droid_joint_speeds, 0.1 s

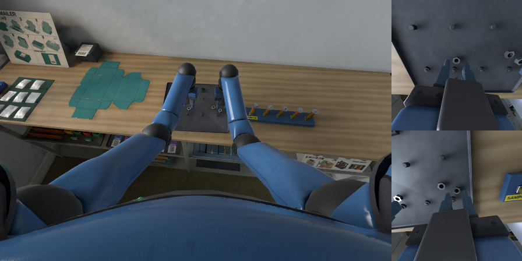R joints -7 33 73 0 -106 10, 619 -150 55, 0 0 -100, -5 -100 0, 28. L joints -19 41 57 0 -99 4, 636 27 52, 0 0 -100, -26 -97 0, 32. Torso joints 649. Base. Camera 95 -2 756, 47 -1 -88, -2 -100 0

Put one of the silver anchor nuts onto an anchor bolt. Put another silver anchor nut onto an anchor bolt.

[-0.01, 0.01, -0.08, 0.00, 0.07, 0.01, 0.71, 0.00, 0.01, -0.03, 0.00, 0.02, 0.00, 0.66, 0.000, 0.000, 0.000, 0.00]
